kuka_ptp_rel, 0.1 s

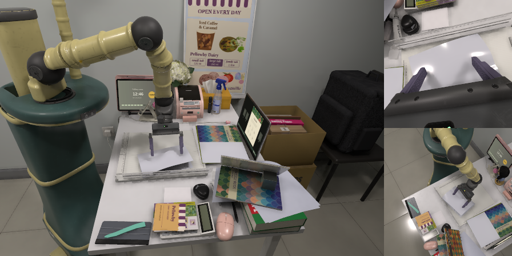R joints -29 65 27 117 -94 61 -4, 418 223 57, 44 -41 -80, -67 -74 0, 110. Torso joints 723. Camera 933 -326 670, -49 68 -55, 79 61 5

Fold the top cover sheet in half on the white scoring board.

PTP_REL {A1 -1.09, A2 0.73, A3 0.20, A4 -0.45, A5 0.61, A6 0.42, A7 0.93}
